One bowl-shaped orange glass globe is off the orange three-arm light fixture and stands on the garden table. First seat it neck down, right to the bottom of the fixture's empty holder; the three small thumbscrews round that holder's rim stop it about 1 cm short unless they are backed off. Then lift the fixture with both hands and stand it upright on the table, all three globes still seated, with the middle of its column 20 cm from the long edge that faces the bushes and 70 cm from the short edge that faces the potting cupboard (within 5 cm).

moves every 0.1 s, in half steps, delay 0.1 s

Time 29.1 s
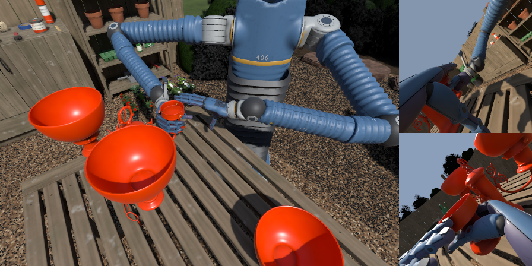C545 R475629390582501443443499418028t515504645i522551642m506543638r490557639e383595536 L491640407441579520574562475116t515527639i527339611m504327618r482334609e659630375

L500484504r499509510
L482488509r498504504
L473496513r498500499
L479504511r498496494
L493508504r500495492
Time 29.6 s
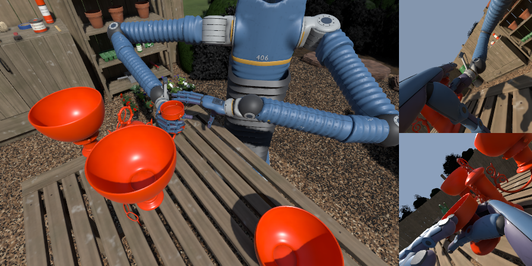C545 R475629390582501443443499418028t515504645i522551642m506543638r490557639e383595536 L488638409442579520574562475116t515527639i527339611m504327618r480339615e655629374

L508508498r501497496
L513502496r503498499
L518498496r503504507
L518498496r503505507
L518500496r501510512e513500503
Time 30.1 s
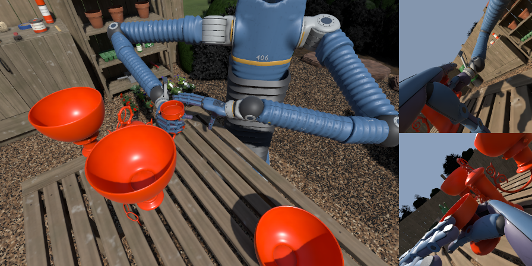C545 R475629390582501443443499418028t515504645i522551642m506543638r490557639e383595536 L490640408441579520574562475116t515527639i527339611m504327618r483334609e657631375

L515500499r499511512
L510492502r497509510
L500486504r495504504
L482488509r495502501
L469494513r496499497
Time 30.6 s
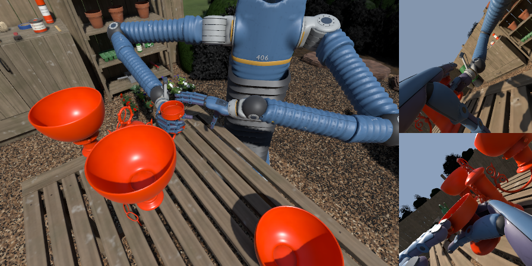C545 R475629390582501443443499418028t515504645i522551642m506543638r490557639e383595536 L490638408441579520574562475116t515527639i527339611m504327618r480339614e657629375

L462494519r498498496
L466492517r501497496
L472494516r504499499
L479496511r503500501e472494494
Lr502501502
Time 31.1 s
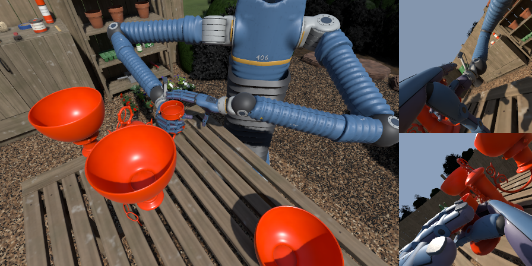C545 R475629390582501443443499418028t515504645i522551642m506543638r490557639e383595536 L482638411442579520575562475116t515527639i527339611m504327618r481336610e648628373

L497496504
Lr500501501
hold
hold
L500502500
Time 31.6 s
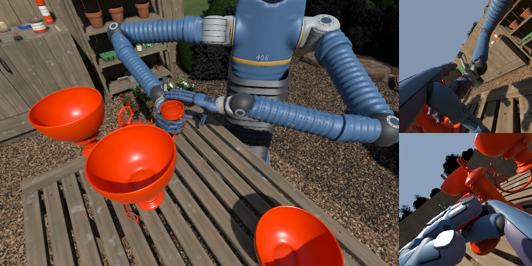C545 R475629390582501443443499418028t515504645i522551642m506543638r490557639e383595536 L481638412442579520575562475116t515527639i527339611m504327618r481338612e648627373

L497508499
L497510499
L499508498
L504506498
L507504496r500500501
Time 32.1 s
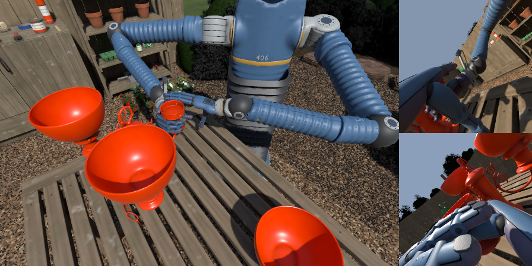C545 R475629390582501443443499418028t515504645i522551642m506543638r490557639e383595536 L480640411442579520575562475116t515527639i527339611m504327618r482337611e647629373

L512502496r500502504
L513500496r500505507
L516500496r500509511
L518502496r499511513
L518504496r499509510
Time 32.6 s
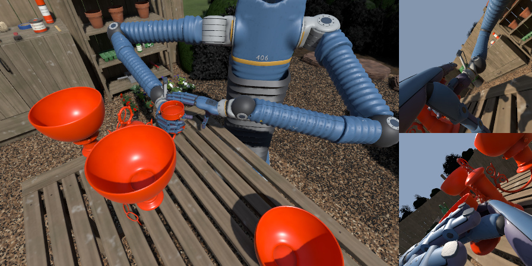C545 R475629390582501443443499418028t515504645i522551642m506543638r490557639e383595536 L483640410441578519574562474116t515527639i527339611m504327618r482335610e651629374

L518504496r498506507
L518506496r497503503
L520506495r497502502
L520506495r497501501
L518504496r498503503
